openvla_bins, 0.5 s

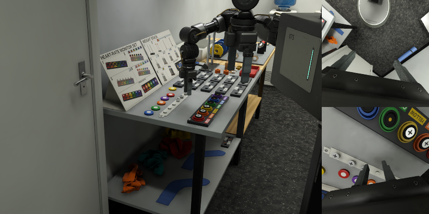R 137 -80 1692, -1 92 38, 28 37 -89, 37. L 220 -100 946, -2 92 39, 11 39 -92, 110. Base. Camera 656, 2 -92 -39

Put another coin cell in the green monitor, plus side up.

99 135 161 128 128 128 86 128 128 128 128 128 128 255 128 128 128
